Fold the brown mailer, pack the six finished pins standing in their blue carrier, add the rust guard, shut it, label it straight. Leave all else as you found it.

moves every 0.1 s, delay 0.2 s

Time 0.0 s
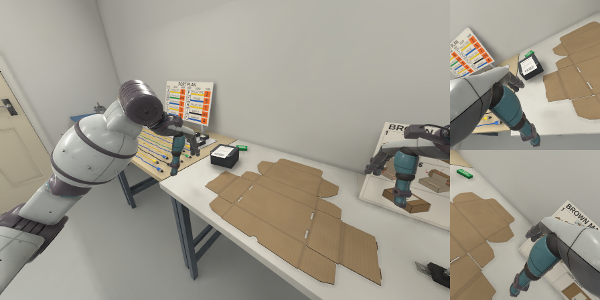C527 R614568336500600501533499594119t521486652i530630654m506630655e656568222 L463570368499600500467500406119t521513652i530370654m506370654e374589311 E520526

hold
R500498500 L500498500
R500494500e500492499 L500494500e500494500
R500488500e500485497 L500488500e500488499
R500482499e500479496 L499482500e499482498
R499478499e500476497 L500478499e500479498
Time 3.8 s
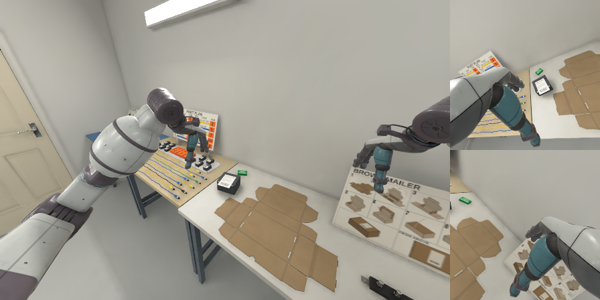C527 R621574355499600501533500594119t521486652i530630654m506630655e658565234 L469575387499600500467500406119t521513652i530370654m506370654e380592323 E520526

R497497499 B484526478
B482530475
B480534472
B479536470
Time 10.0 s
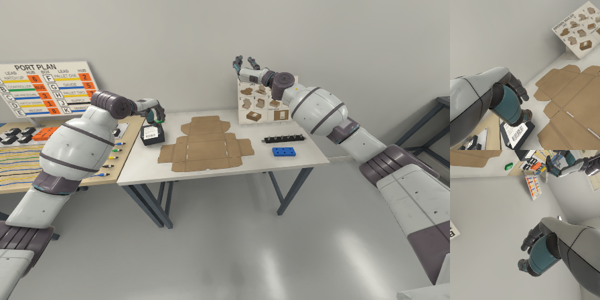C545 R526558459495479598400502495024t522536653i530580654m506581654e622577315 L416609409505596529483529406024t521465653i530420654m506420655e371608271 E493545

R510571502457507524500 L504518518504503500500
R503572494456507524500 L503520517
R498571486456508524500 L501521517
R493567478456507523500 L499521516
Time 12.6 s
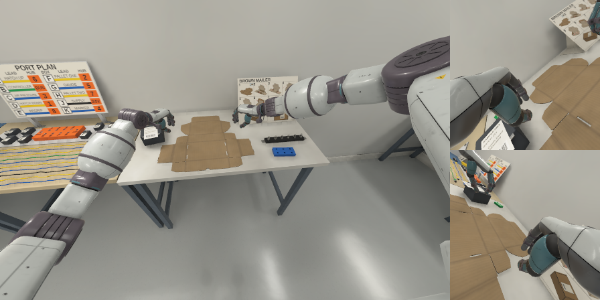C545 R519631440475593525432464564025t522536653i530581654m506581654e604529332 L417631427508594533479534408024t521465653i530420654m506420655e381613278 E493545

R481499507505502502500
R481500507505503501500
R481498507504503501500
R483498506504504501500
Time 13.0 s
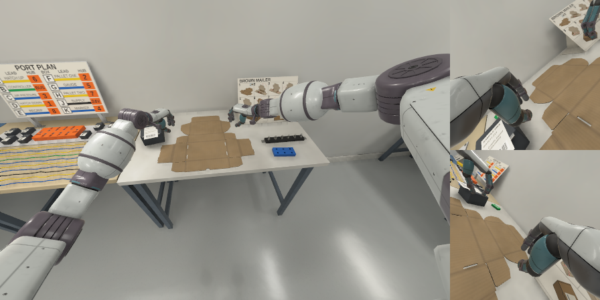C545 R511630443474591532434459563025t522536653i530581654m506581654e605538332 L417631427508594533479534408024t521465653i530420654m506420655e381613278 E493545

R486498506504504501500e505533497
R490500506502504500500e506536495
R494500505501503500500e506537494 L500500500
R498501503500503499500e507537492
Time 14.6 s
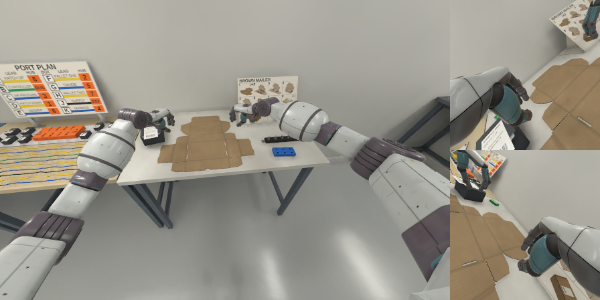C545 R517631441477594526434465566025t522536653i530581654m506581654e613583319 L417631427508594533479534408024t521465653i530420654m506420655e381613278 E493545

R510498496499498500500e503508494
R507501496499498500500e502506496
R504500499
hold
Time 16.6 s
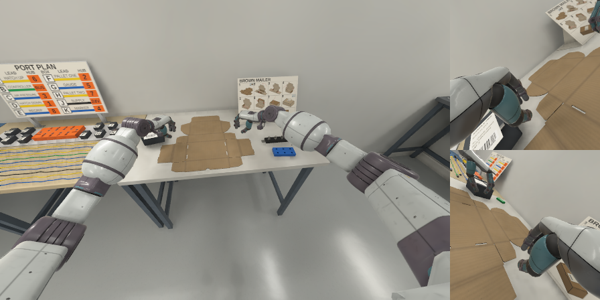C545 R523642439474594523431466564025t522536653i530581654m506581654e613592314 L416643426508594533479534408024t521465653i530420654m506420655e382616275 E493545

R500509500 L500509499
R501510499 L500510500
R500508500
hold
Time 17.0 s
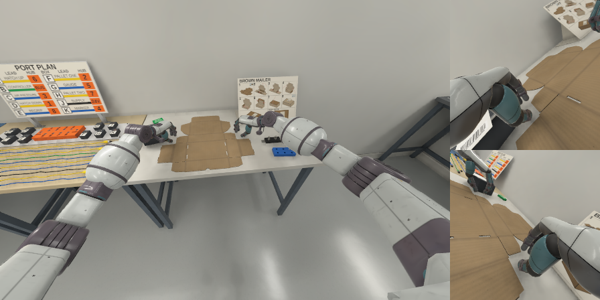C545 R523649439474594523431465564024t522536653i530581654m506581654e611596313 L416650426508594533479534408024t521465653i530420654m506420655e384619274 E493545

L500501500
hold
Rt499498501
hold
L501500501
hold
Rt499497500 Lt500501501
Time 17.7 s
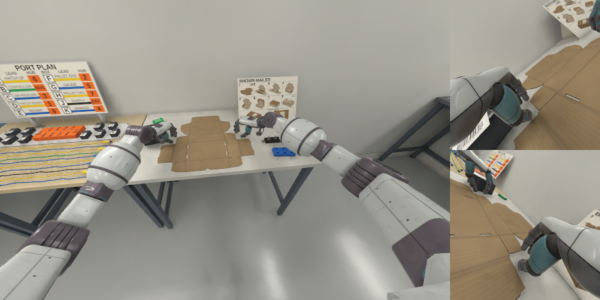C545 R523649439474594523431466564024t522536653i530581654m506581654e611596314 L416651426508594533479534408024t521464653i530420654m506420655e384619274 E493545

hold
Lt500502500
Rt498497501 L500501501
L500502501t501502500
L500504501
R500503500t498496501
hold
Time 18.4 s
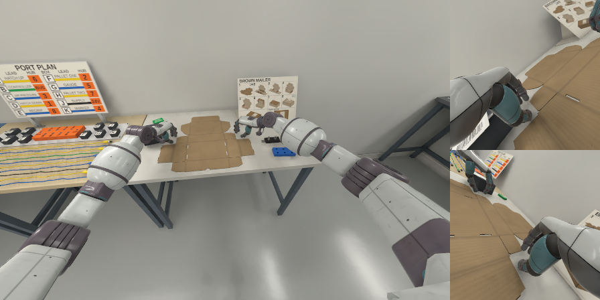C545 R523649439474594523431466564024t521536653i530581654m506581654e611596314 L416651426508594533479534408024t522465653i530420654m506420655e384619274 E493545

hold
R501503493 L501504494
R502503486e515498492 L502504486e492504486
R503503481t500495500 L503504481t500503501e490505482
R503502480t502493501 L503503480t500505501
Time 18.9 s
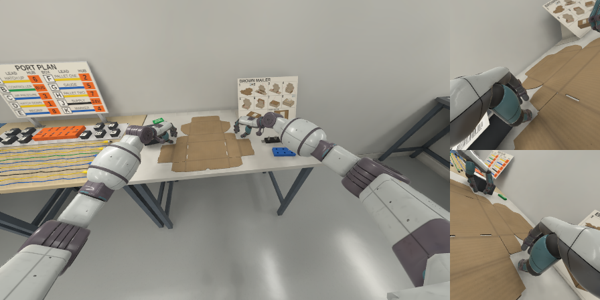C545 R523650437474594523431465564023t519537653i530581654m506581654e614596312 L416651424508594533479534408022t522462653i530420654m506420655e383619271 E493545

R502502480 L502503480t500506501
R502502481t502494501 L502503481t500506501
R502503480t502495501 L502503481t500507502
R502503480t502495501 L502503481t500507502
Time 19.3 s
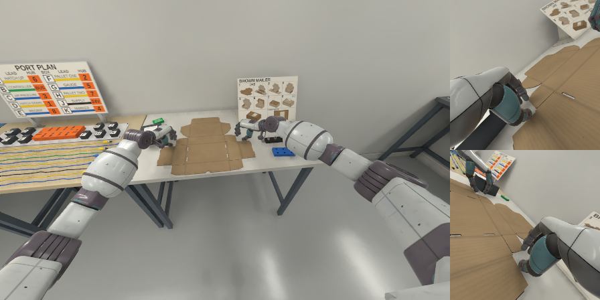C545 R524649430475594524431465564025t520535653i530581654m506581654e620595308 L417651416508594534479534409021t522462653i530420654m506420655e379621265 E493545

R502503480 L502503480t500507502
R502501482t502495501 L502502482t500508501
R501492490 L501493490
R500480498t502495501 L500481497
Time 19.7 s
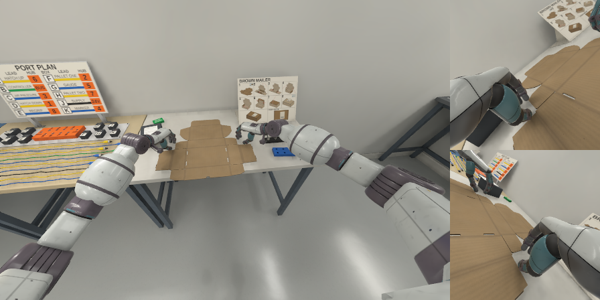C545 R525650422475594524431465564025t521535653i530581654m506581654e626595303 L418651409508594534479534409023t521463653i530420654m506420655e377623258 E493545

R500465496t501499500e511483501 L501466495t500502500
R501461488t499503499 L501462488t500497500
R502473488t499504499 L501474489t500495499
L501489495
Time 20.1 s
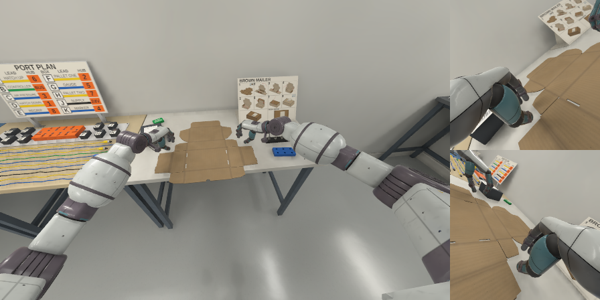C545 R526640418475594523431466564029t523531654i530581654m506581654e630590301 L419641405508594533479534409029t521470654i530420654m506420655e374620257 E493545

R500502500 L501501500
hold
hold
hold
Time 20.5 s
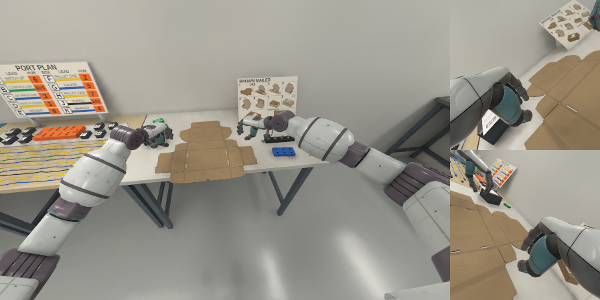C545 R526635417475594523431466564026t522535653i530581654m506581654e631589302 L419637404508594533479534408025t522465653i530420654m506420655e373620257 E493545

R500499498 L500499498
L500499498
hold
hold
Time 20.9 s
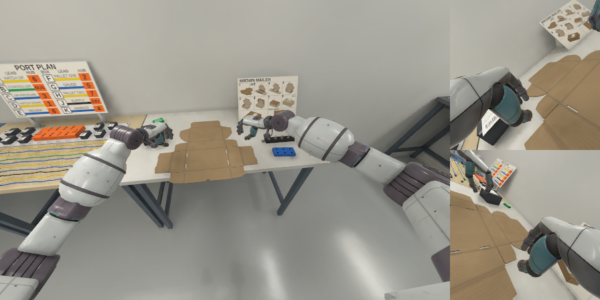C545 R526635417474594523431465564026t522535653i530581654m506581654e631589302 L419636404508594533479534408025t522465653i530420654m506420655e373620257 E493545

hold
hold
R495501488501504500500t500496500i500505500m500504500 L510500497499507502500t500504500i500495500m500496500
R490502477502507501500t500494500i500506500m500506500 L520501494497514503500t500507500i500492500m500492500
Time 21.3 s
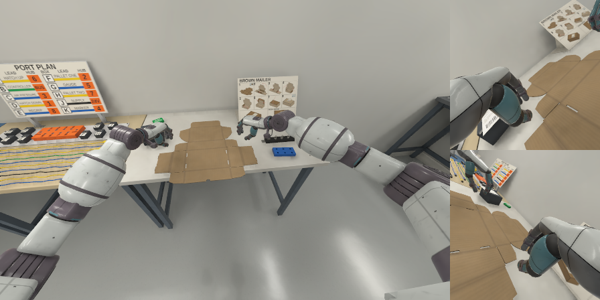C545 R526635416474594523431466564026t522535653i530581654m506581654e631589301 L419636403508594533479534408025t522465653i530420654m506420655e372620257 E493545

R486503470502508501500 L526500493495517504500t500510500i500490500m500490500
R486503471502508501500 L526501492495517504500t500511500i500489500m500489500
R486503471502509501500 L526501493495518504500t500511500i500489500m500489500
R487504471502509501500 L525502493495518504500t500511500i500489500m500489500
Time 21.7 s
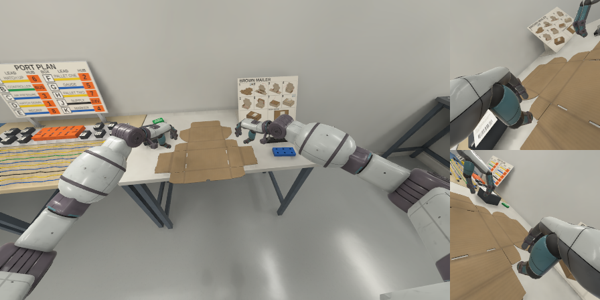C545 R522636408476593527437464569037t522529653i530586654m506587654e634594295 L427636401509596528461529413042t521473653i530411654m506411655e371615262 E493545

R486502472502509501500 L526501493495518504500t500511500i500489500m500489500
R486502472502509501500 L526501493495517504500t500511500i500489500m500489500
R486503472502509501500 L526501493495517504500t500510500i500491500m500490500
R487503471502509501500 L527501493495518504500t500507500i500494500
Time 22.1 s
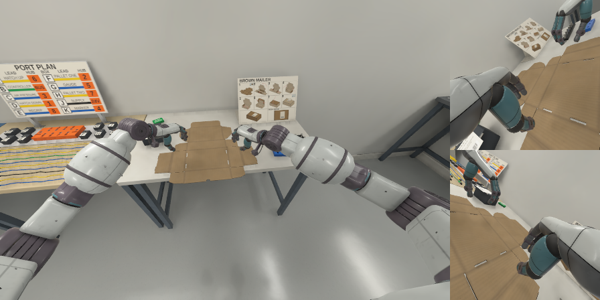C545 R517637396478592533448461576037t522529653i530587654m506587654e633605287 L438637398508598519439520424070t521487653i530396654m506396655e372611269 E493545

R487503471502508501500 L527501493494518504500
R487503472503508500500e488525482 L526500493494517504500
R486504472502509500500e485525483 L526500493495517504500
R486503472502509500500e483526483 L526501493495517504500
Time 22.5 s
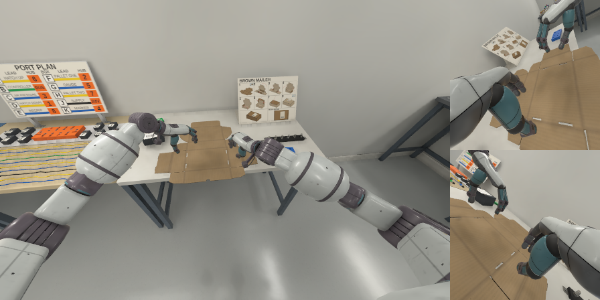C545 R512638385481590538458457580037t522529653i530587654m506587654e629616279 L448638395506599510421511440086t521495653i530389654m506388655e377608278 E493545

R486504471502509501500e482527483 L525504494495517504500
R486504472502509501500 L522508495495516504500
R486504472502509500500 L516523496496511503500
R485502472502509500500 L510535498498505502500
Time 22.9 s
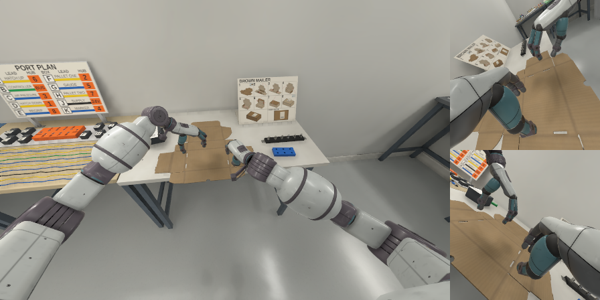C545 R507639373485589543470454584037t522529653i530587654m506587654e622627272 L459639392502600503408503461087t521496653i530388654m506388655e384605287 E493545

R485503471502509500500 L504535497
R485503471502508500500 L501521499
R486503472502508500500e476521482 L500512500
R487504474502508500500e476519483 L500512500
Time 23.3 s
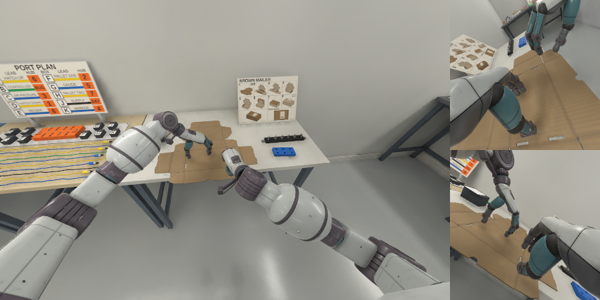C545 R502640362489588547481452585037t522529653i530587654m506587654e612638263 L462651390500600500405500468087t521496653i530388654m506388655e388609287 E493545

R491503483501506500500e483513490 L500510500
hold
hold
hold
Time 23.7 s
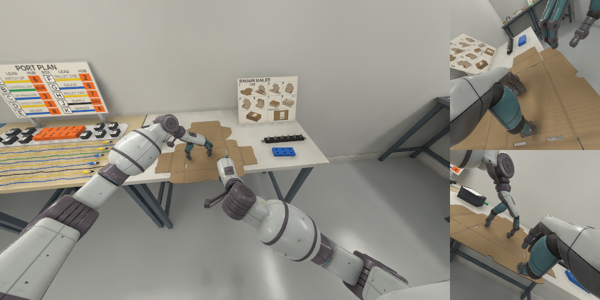C545 R498641354493586550490449586037t522529653i530587654m506587654e605643260 L462652391500600501406500467087t521496653i530388654m505389654e388610288 E493545

Lm500498501
hold
R499500502 Lt501499500m500497501
R499500503
R499501503 Lt501498500
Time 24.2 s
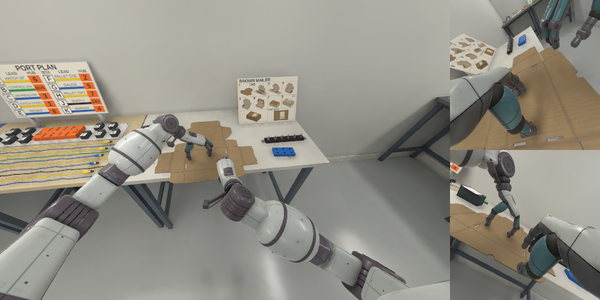C545 R497641354494586550489450586037t522529653i530587654m506587654e605643259 L462652391500600501406500467087t521496653i530388654m506390654e388609287 E493545

Lm500497502
R499500502 Lt501498501
Lm500496502
R500507502
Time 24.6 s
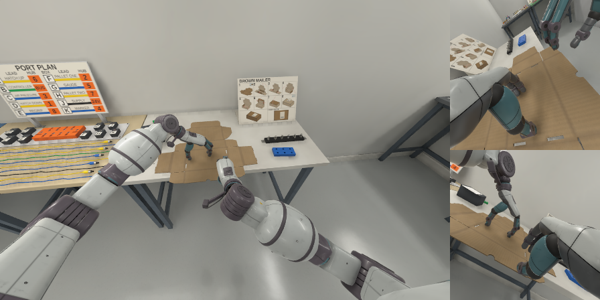C545 R497641354494587550489450586037t522529653i530587654m506587654e605643260 L462652391500600501405500467087t521496653i530388654m506389654e388610287 E493545

R499523502
R499534505
R498533509e501502493
R498520515500499502500 Lm500495501
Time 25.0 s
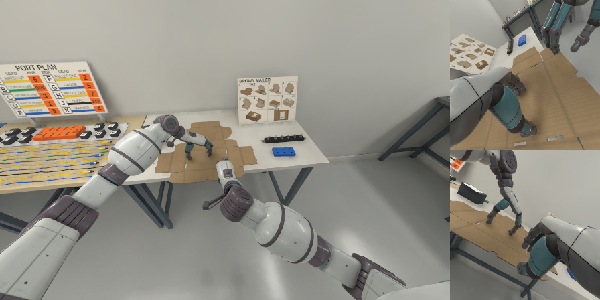C545 R497649355494587550489450586038t522529653i530587654m506587654e605644257 L462652391500600501405500467087t521496654i530388654m506389654e388609287 E493545

R499504519500497505500
R500491519499495508500 Lt500499500
R501481515499495509500
R501476514499496507500t500504500
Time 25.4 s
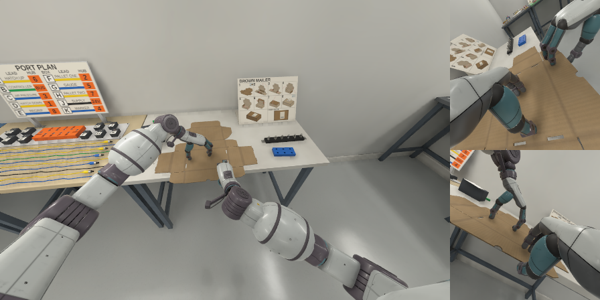C545 R496652361487586549489450586041t522526653i530587654m506587654e607643258 L462652391500600501405500467086t522495654i530388654m506389654e388609287 E493545

R499473515t500507500e505490520
R497473519498499501500t501505500
R496476524496500500500t502512498i500496499m500498499
R496483529494500500500t503520496i500491498m500495498
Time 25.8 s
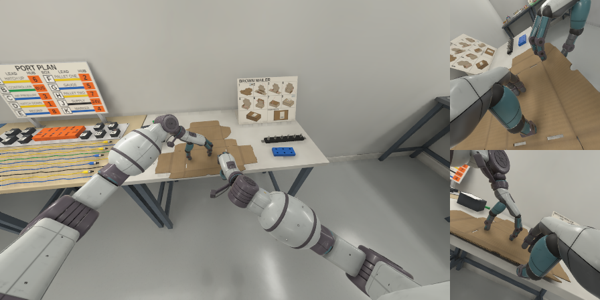C545 R495642366480586547489450586044t519522654i530587654m506587654e609639266 L462652391500600501406500467087t521495653i530388654m505387654e388610287 E493545

R496490533492500499500t504530493i500485496m500492498 Lm501498501
R496497535490500499500t503525494e487488535 Lm501499501
R496504535490500499500t503522493i500491497m500495498e487488533 Lt500501499
R496511532491500499500t501509497i500499500m500499500 L499510499499501500500
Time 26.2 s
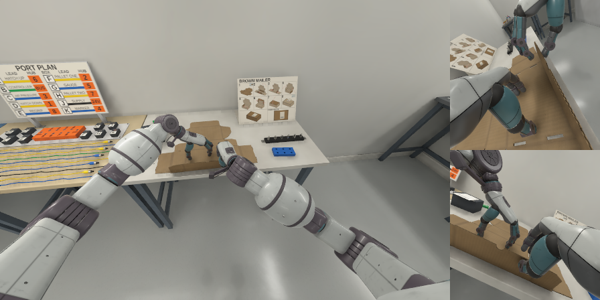C545 R494638377481591537489460591013t522543650i530573651m506580652e604635278 L462652391500600501406500467087t521495653i530388654m506386655e388610287 E493545

R496518528491500499500t500504499i500499501m500497500 Lm501500501
R498513518494500499500t499497502i500503502m500499501
R503500500i500501502m500498501
R507491487502500500500t500501501i500500501m500498501 Lt500501501m501501501
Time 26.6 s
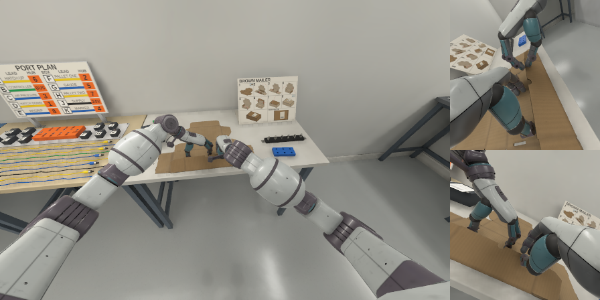C545 R493642387482595526488471595006t523548649i530571651m506577652e599632287 L462652391500600501406501467087t522495652i530388654m506386655e388610287 E493545

R509484483t500502500i500497500m500497500
R511479484502500500500t499501501i500499500m500498500 Lm501501501
R512476488t498489504i500507502m500503501e515491499 Lm501501501
R510480491t498487504e513491501 Lm501501501
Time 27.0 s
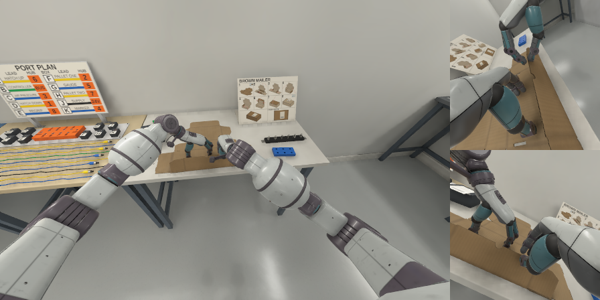C545 R496636381482594529488469594004t523548650i530570652m506574653e603632284 L462652391500600501406501467087t522496653i530388654m506387655e388610287 E493545

R506489497t498488503m500503501
R501498499t500497501m500501501
Rt501502500 Lm501502500
Rt501504499
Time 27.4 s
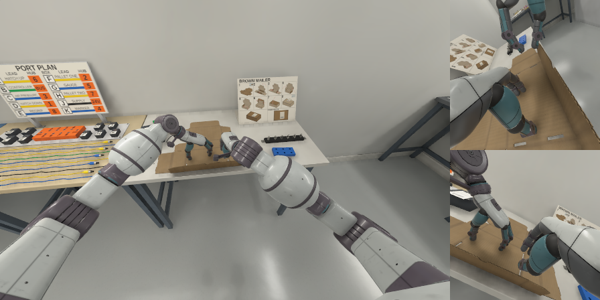C545 R499631378482594529488469594023t520534654i530577654m506578654e606630285 L462652391500600501405501467087t522496653i530388654m506387655e388610287 E493545

R500501501
Lt499501500
R501501500t500499500i500501500m500501500
R512502489497499501500t500495500i500505500m500505500
R527505475494497501500t500494500i500506500m500506500 Lm501503501
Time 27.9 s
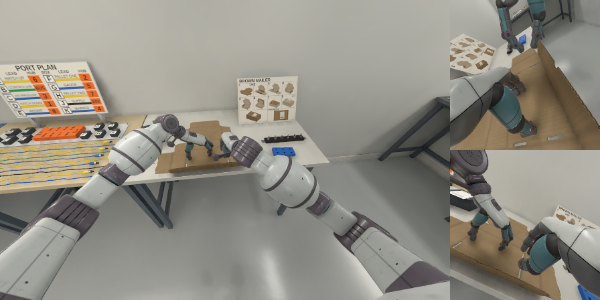C545 R499630378482594529488469594019t521538653i530578654m506578655e607630284 L462652391500600501405500467088t522496653i530388654m506388654e388609287 E493545

R538506466492496502500
R540507463492495502500e552479471
R539508464491495502500
R538512466490495501500t500499500
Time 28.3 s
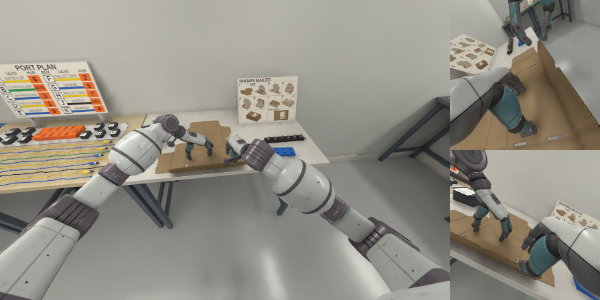C545 R510632367479596521485476596030t521533653i530583654m506584655e623625275 L462652391500600501405500467088t522496653i530388654m506388654e388610287 E493545

R526522479492496501500i500501500m500501500 Lt499500500
R512533495
R501534511t500497500i500503500m500502500
R498527522t500499500i500501500m500501500
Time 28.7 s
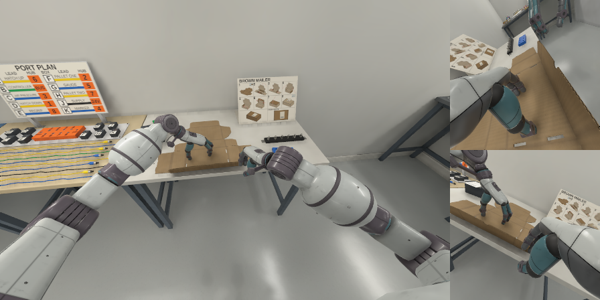C545 R523638356477597510479485597032t521532653i530584654m506584655e636618264 L462652391500600501405500467087t521496653i530388654m506388654e388610287 E493545

R498512530t500496500i500503500m500504500
R498498534t500499500i500501500m500502500 Lm501503501
R492489532t500496500i500504500m500505500 Lt500500499
R483489525t500499500i500501500m500502500e482502524
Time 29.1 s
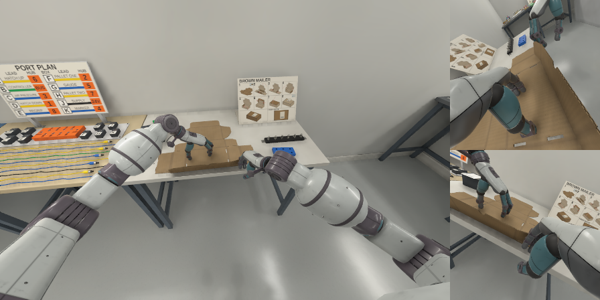C545 R523647365477597509479486597037t521529653i530587654m506586655e632620268 L463652391500600501405500467087t521496653i530388654m506388654e388609287 E493545

R477492515t500496500i500505501m500504500e481505520
R476494508t500499500i500503501m501500500
R474499505501503497500t500497500i500506500m500502500 Lt499499501
R471500507501507494500t501501500i500502500m500498500
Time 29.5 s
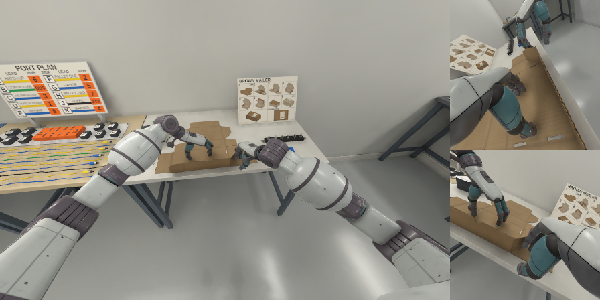C545 R516642373477597509479486597043t521526653i530589655m506591655e624622277 L463653391501600501405501468088t522496652i530388654m506388655e388610287 E493545

R474501506501507494500
R481501504m500499500
R489501502t500503500i501495500m500497500 Lt500498500
R492501501t500504499i500496499m500498499 Lt499499500
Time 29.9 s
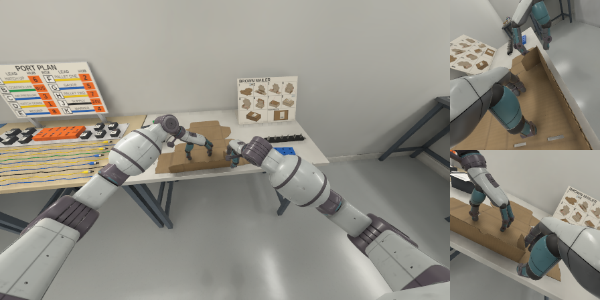C545 R506642375483598511486486598044t522527653i529592655m506589655e612628283 L463652391500600501405501467087t521496653i530388654m506388655e388610287 E493545

R493501500t501513497i500491498m500495498
R493501500t501518496i500489497m500494498 Lm501503500
R493501500t502522494i500487497m500494498
R494501500t503522493i500486496m500494498
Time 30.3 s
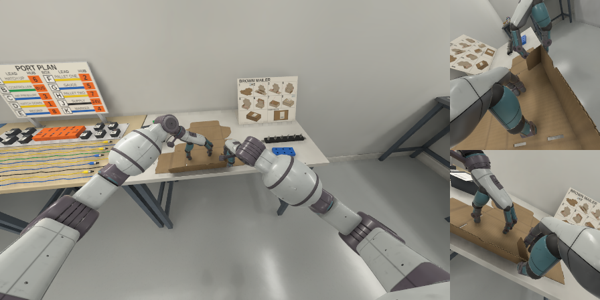C545 R503642375484598512486486598031t521534652i529585654m506585653e609629284 L462652391500600501405501467087t521496653i530388654m506388655e388610287 E493545

R495501499t503515495m500496499
R496501498t502513496i500489497m500493499
R496501498i500490498m500494500
R496501497t502511497i500489497m500494499 Lt500498500m500503500
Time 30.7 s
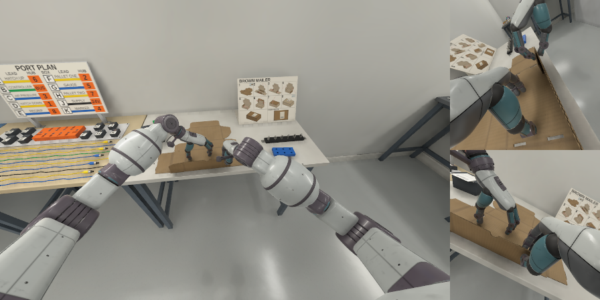C545 R501643374484598512486486598005t522550648i529574651m506578651e607629284 L462652391500600501405500467088t521496653i530388654m506388654e388610287 E493545

R495502497t502513496i500487496m500495499 Lm500502501
R495503497t502514496i500487496m500496500 Lt500497501
R494503497t503515495i500485495m500496500
R494504496t503516494i500484495m500495499 Lt501496501m499499501
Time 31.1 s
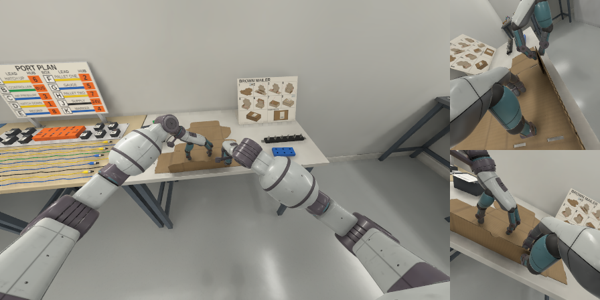C545 R500642373484598512486486598001t522551649i530573652m506571651e607630284 L462653391500600501405500468087t521497653i530388654m506390654e388610287 E493545

R495504498t503517494m500495499 Lm499498501
R496504500
R496504502t503516495 Lm499496501
R496504503t502512496i499490497 Lt502495500
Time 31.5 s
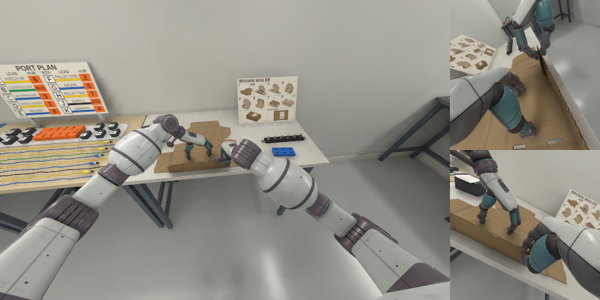C545 R499642372484598512486485598000t522550650i530572653m506569652e606630284 L462653391500600501405500468087t520497653i530388654m506392654e388610287 E493545

R496504503t501505498i500496498m500499499 Lt503495500m499495501
R496503504t500501500i500499500m500499500 Lt503495500m500494502
R494492506498497500500t500500499i501500500m500501500e498494511
R492478509496495501500t501501499e497488521 Lt504495500m499494501
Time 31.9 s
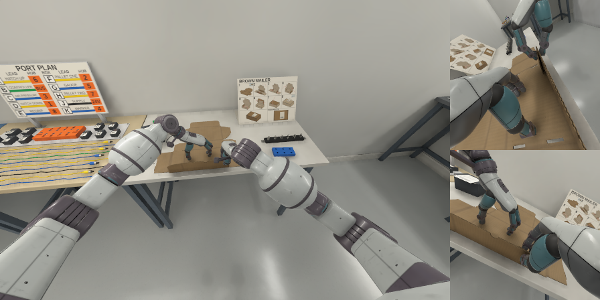C545 R499642373484598512486486598002t521549650i529572653m506569652e606630284 L462653391500600501405500468087t520497653i530388654m506391654e388610287 E493545

R494469516495492502500t501502499e497481527 Lm499494501
R497471523493489502500t501501499i500501499m500502500 Lm499494501
R504479534492486501500t500496500i500506500m500506500 Lt503496501
R509486543492484501500t500495502i500505501m500504501
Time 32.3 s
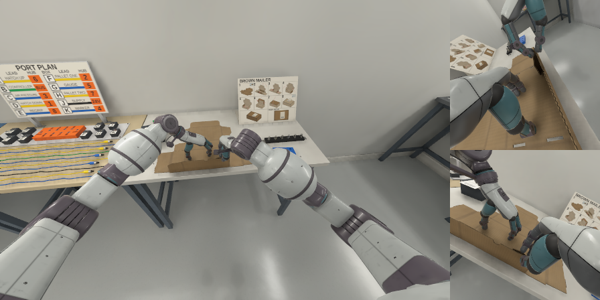C545 R497633377482598506478490597003t521548650i530573653m506570652e605624294 L462652391500600501405500468086t521495653i530388654m506389654e388609287 E493545

R514491542499485502500t500490503i500507502m500507502 Lt503497501m499494501
R516493535508487503500t500488502i500509501m500509502
R518496527514489503500t500487501i500512500m500512501
R519496525517489503500t500488500i500510500m500510500 Lm499493502
